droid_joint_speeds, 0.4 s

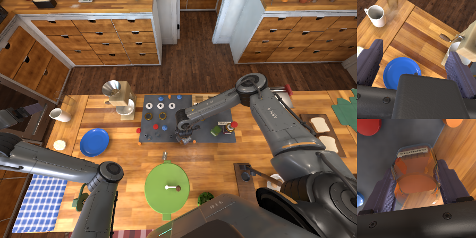R joints 73 26 -116 104 -61 -22 65, 352 -117 980, 0 0 -100, -98 -18 0, 58. L joints 41 -3 32 107 1 -102 -33, 612 440 1362, 71 0 -70, 0 -100 0, 94. Torso joints 661. Base. Head -23 69. Camera 211 -22 1768, 33 -14 -93, -40 -92 0

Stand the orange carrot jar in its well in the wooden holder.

[0.17, 0.16, 0.11, 0.19, -0.18, 0.12, 0.11, 0.49, 0.00, 0.00, 0.00, 0.00, 0.00, 0.00, 0.00, 0.00, 0.000, 0.000, 0.000, 0.000, 0.00, 0.00]
